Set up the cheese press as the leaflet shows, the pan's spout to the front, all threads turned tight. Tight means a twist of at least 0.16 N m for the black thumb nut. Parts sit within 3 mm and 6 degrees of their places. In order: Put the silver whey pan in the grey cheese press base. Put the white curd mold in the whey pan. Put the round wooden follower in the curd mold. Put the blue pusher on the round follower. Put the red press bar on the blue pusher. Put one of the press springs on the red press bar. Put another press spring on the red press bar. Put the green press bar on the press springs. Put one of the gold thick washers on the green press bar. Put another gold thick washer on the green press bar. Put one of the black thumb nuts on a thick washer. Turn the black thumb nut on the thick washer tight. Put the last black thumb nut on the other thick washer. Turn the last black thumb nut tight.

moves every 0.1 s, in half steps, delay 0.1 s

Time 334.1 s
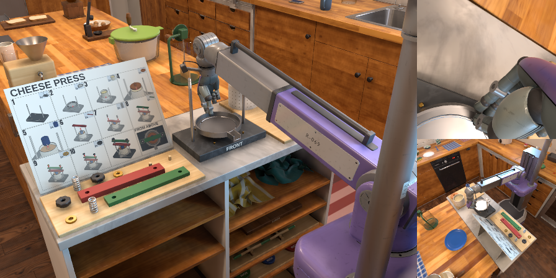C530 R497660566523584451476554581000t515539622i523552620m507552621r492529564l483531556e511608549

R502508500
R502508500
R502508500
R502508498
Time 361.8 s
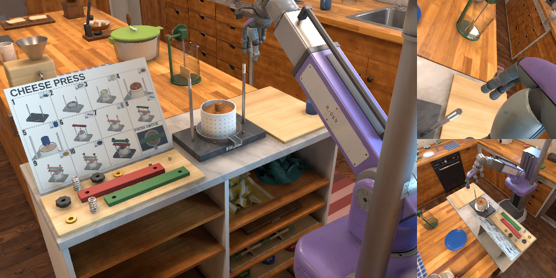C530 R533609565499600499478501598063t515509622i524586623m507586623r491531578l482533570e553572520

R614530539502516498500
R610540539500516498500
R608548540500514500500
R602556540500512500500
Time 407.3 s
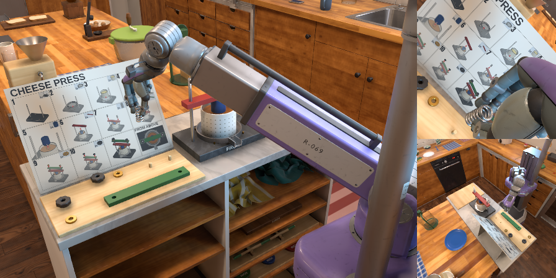C530 R453618495500600499429500571013t515531622i524559622m506560623r492528564l483531557e495581469

R569450586
R569452586500502500500
R569454588
R569458588
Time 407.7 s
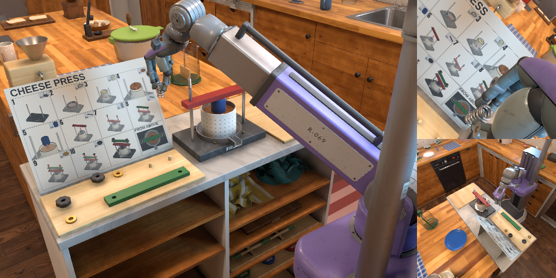C530 R466609512500600500430500571013t515531622i524559622m506560623r492528564l483531557e506573482

R571464588502502500500
R568470584
R559482571500504498500
R546494556
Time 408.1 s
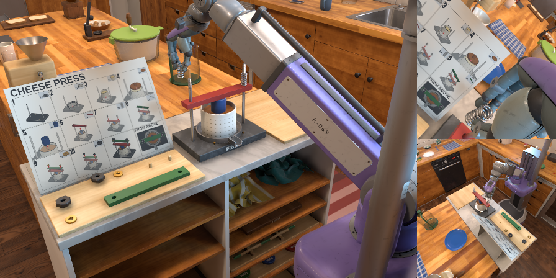C530 R479603528499600500431500572013t515531622i524559622m506560623r492528564l483531557e516567496

R527510533
R513522515
R504518502t501508498i499495499m500497498
Rl500500501
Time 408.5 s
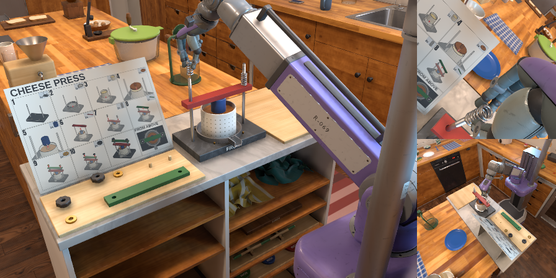C530 R484605534500600499431501573013t515531622i524559622m506560623r492528564l483531557e521568502

Rr500501499
hold
hold
R500506500
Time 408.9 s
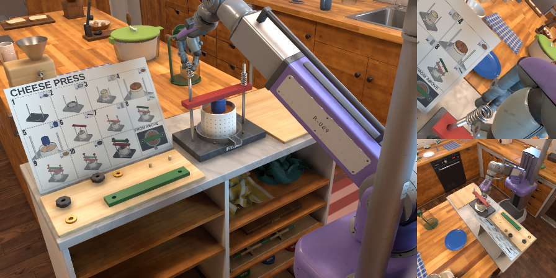C530 R484606534500600500431501573014t514531622i524559622m506560622r492529564l482531557e521569502

R498514500
R498522500
R500528500
R502542500
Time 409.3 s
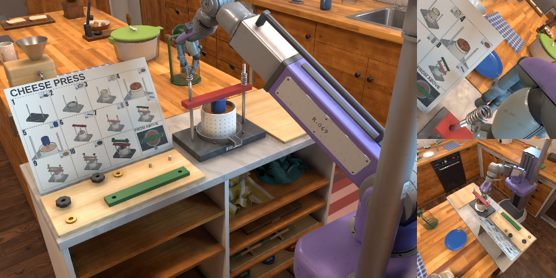C530 R483609534500600500431501573014t514531622i524559622m506560622r492529564l482531557e520571502

R502556500
R504564500
R504560500
R504546502
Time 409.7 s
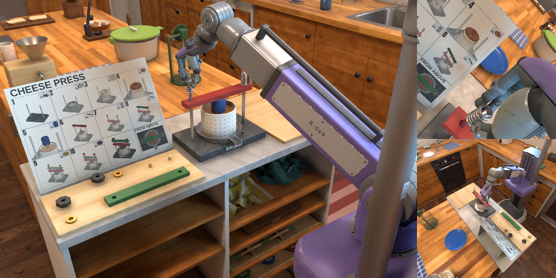C530 R483620534501600500431501573014t514531622i524559622m506560622r492529564l482531557e521580502

R502530502
R502512500
hold
hold
